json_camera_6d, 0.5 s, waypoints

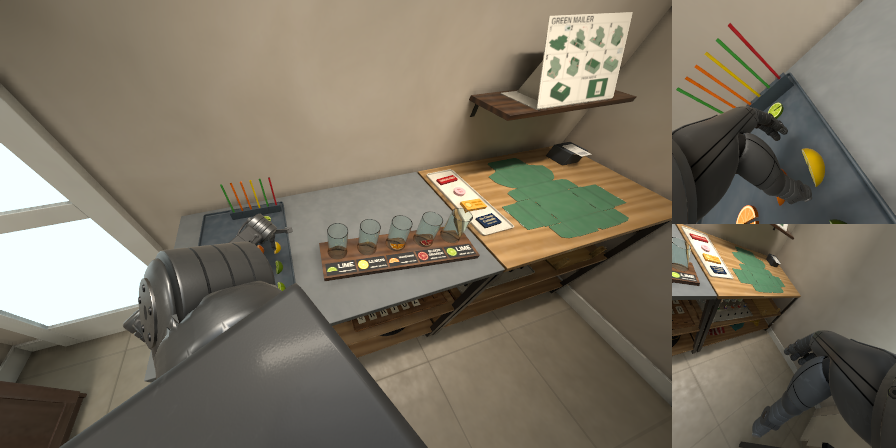R 508 304 98, 0 67 74, 76 -48 43, 81, tips 13 -10 103, 18 89 104, 3 90 105, -11 90 102, -24 88 86. L -240 58 840, 0 65 76, 35 71 -61, 68, tips 13 1 104, 20 -79 106, 6 -79 105, -8 -34 55, -18 -33 50. Base. Head 50 48. Camera 1587, 0 -67 -74
{"right": {"position": [0.508, 0.304, 0.098], "rotation": [-0.645, -0.570, 0.510, 0.765, -0.479, 0.431], "gripper": 0.081, "thumb": [0.013, -0.010, 0.103], "index": [0.018, 0.089, 0.104], "middle": [0.003, 0.090, 0.105], "ring": [-0.011, 0.090, 0.102], "little": [-0.024, 0.088, 0.086]}, "left": {"position": [-0.240, 0.058, 0.840], "rotation": [0.935, -0.267, 0.233, 0.355, 0.708, -0.611], "gripper": 0.068, "thumb": [0.013, 0.001, 0.104], "index": [0.020, -0.079, 0.106], "middle": [0.006, -0.079, 0.105], "ring": [-0.008, -0.034, 0.055], "little": [-0.018, -0.033, 0.050]}, "base": [0.000, 0.000, 0.000], "head": [0.870, 0.839]}

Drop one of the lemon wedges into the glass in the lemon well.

{"right": {"position": [0.508, 0.304, 0.098], "rotation": [-0.644, -0.570, 0.509, 0.765, -0.479, 0.431], "gripper": 0.081, "thumb": [0.013, -0.010, 0.103], "index": [0.018, 0.089, 0.104], "middle": [0.003, 0.090, 0.105], "ring": [-0.011, 0.090, 0.102], "little": [-0.024, 0.088, 0.086]}, "left": {"position": [-0.240, 0.077, 0.861], "rotation": [0.934, -0.268, 0.237, 0.358, 0.707, -0.610], "gripper": 0.068, "thumb": [0.013, 0.001, 0.104], "index": [0.020, -0.080, 0.106], "middle": [0.005, -0.079, 0.105], "ring": [-0.008, -0.034, 0.055], "little": [-0.018, -0.033, 0.050]}, "base": [0.000, 0.000, 0.000], "head": [0.870, 0.839]}
